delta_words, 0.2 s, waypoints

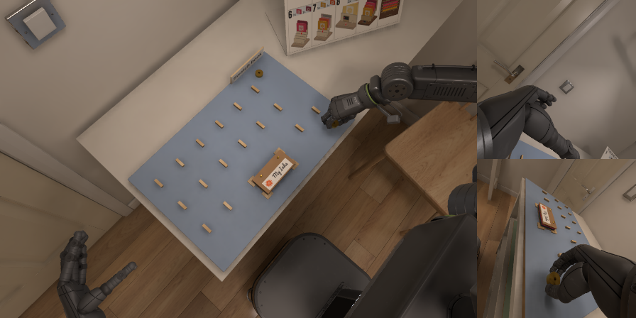R 299 817 397, 0 100 0, -99 0 -14, 18, tips 12 24 104, 20 54 105, 5 55 105, -8 34 51, -17 33 46. L -195 528 28, 46 -1 89, 89 -1 -46, 81, tips 13 10 103, 18 -89 104, 3 -89 105, -11 -90 102, -24 -88 86. Camera 868, 3 94 33, 100 -3 0

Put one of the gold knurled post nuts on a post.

R left 20 up 20 near 10 ccw 11 close 15t500508498i499496499m500495498r499500499l500500499 L right 0
